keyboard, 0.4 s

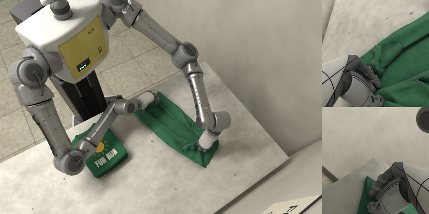R -20 1138 627, 24 95 20, 73 -31 61, 13, tips 16 35 134, 25 64 135, 6 64 135, -11 65 131. L 260 1135 402, 21 93 31, 51 -38 77, 16, tips 16 -33 135, 25 -66 136, 6 -66 135, -12 -66 131. Base. Camera 1165, 3 89 46, 100 -3 0

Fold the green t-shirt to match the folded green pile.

R> a2 r3 s3 z10 thumb -1 -4 0 index 0 5 0 middle 0 5 0 ring 0 5 0 L> r3 k1 z9 thumb -1 3 0 index 0 -4 0 middle 0 -3 0 ring 0 -3 0
